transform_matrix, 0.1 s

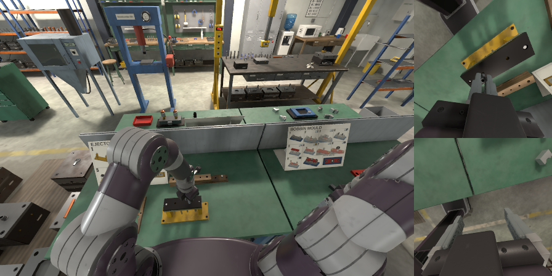R 239 -500 258, 0 0 -100, 0 -100 0, 94. L 331 75 173, 1 -1 -100, 67 74 0, 12. Base. Camera 24 -3 860, 72 -1 -69, -2 -100 0
right matrix: 1.000 0.000 -0.002 0.239 0.000 -1.000 0.002 -0.500 -0.002 -0.002 -1.000 0.258; gripper: 0.094
left matrix: -0.743 0.669 0.009 0.331 0.669 0.743 -0.006 0.075 -0.011 0.001 -1.000 0.173; gripper: 0.012
base: 0.000 0.000 0.000

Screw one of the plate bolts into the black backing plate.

right matrix: 1.000 0.000 -0.002 0.239 0.000 -1.000 0.001 -0.500 -0.002 -0.001 -1.000 0.258
left matrix: -0.743 0.669 0.009 0.331 0.669 0.743 -0.006 0.075 -0.011 0.002 -1.000 0.171; gripper: 0.000
